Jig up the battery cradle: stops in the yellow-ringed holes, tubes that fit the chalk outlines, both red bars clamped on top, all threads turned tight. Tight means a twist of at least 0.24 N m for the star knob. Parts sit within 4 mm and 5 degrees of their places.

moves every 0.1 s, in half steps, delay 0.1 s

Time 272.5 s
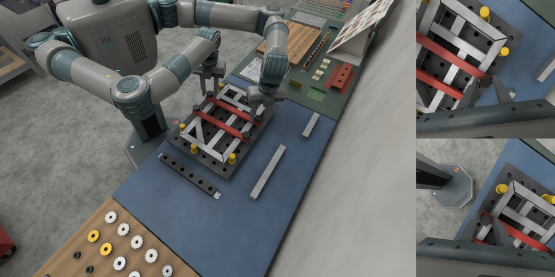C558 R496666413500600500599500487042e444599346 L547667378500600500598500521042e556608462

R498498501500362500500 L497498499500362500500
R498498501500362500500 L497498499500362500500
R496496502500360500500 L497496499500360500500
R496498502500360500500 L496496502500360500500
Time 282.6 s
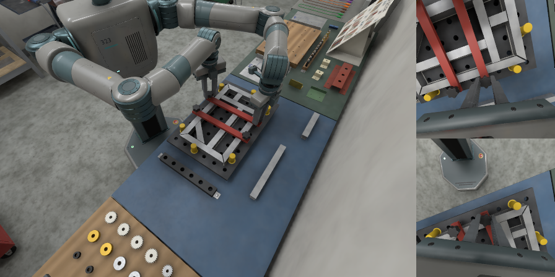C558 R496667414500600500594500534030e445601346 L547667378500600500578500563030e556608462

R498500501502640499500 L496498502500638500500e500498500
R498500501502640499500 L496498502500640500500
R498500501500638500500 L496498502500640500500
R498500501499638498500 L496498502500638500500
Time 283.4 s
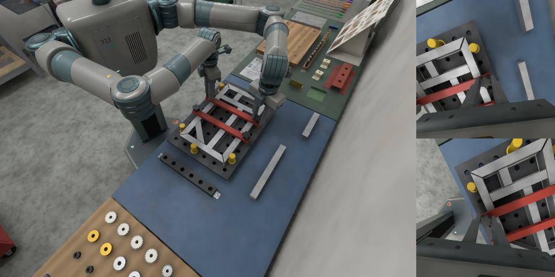C558 R496667414500600500530500405030e444599346 L547667378500600500560500420030e556608462

R498500501499638498500 L498498501500638500500
R498500501499638498500 L498498501500638500500
R498500501499638498500 L498498501500638500500
R498500501500638500500 L498498501500638500500e499500498
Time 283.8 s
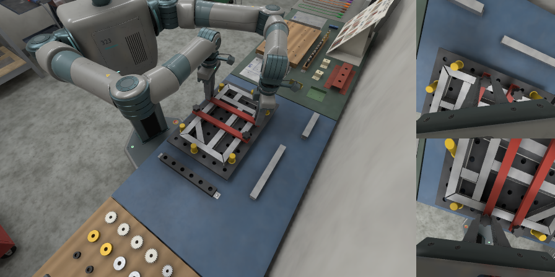C558 R496667414500600500452500412030e444598346 L547667378500600500484500401030e556608462

R498500501500638500500 L498498501500638500500
R498500501500634500500 L498498501500634500500
R498500501500600500500 L498498501500600500500
hold
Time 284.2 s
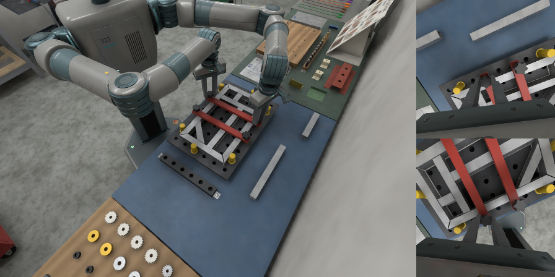C558 R496667414500600500404500473030e444596346 L547667378500600500418500443030e556608462

hold
L498498501500506500500
hold
hold
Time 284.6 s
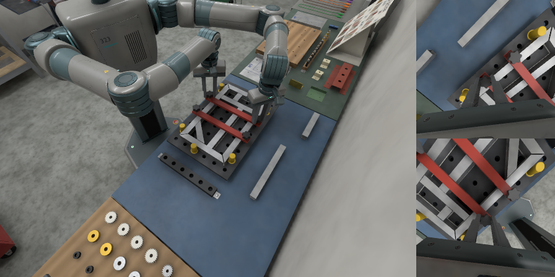C558 R496667414500600500400500497030e444595346 L547667378500600500407500464030e556608462

R498500501500500500500
hold
hold
R498500501500500500512 L498498501500500500512
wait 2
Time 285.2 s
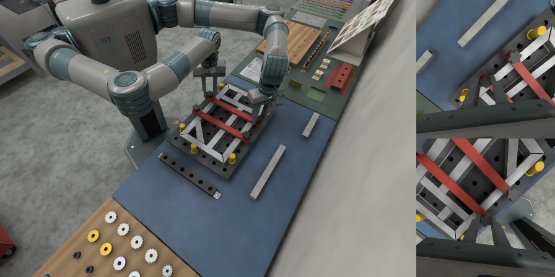C558 R496667414500600500400500498043e444595346 L547667378500600500407500464042e556608462

R496496500 L496496500
R496496500499478498500 L496496500500480500500
R496496500499436498500 L496496500500438500500
R496498502500398500500 L496498502500398500500
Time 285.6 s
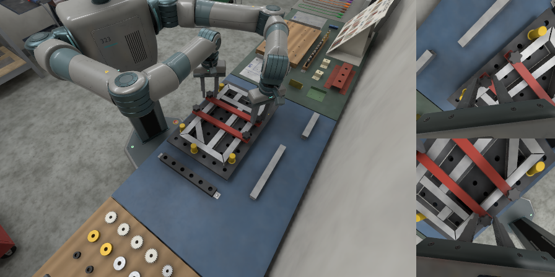C558 R496667414500600500400500495042e444595346 L547667378500600500407500462042e556608462

R496498502500374500500 L496498502500374500500
R498498501500364500500 L498498501502366499500e499504498
R498498501500362500500 L498498501502362499500
R497498499500362500500 L497498499502362499500
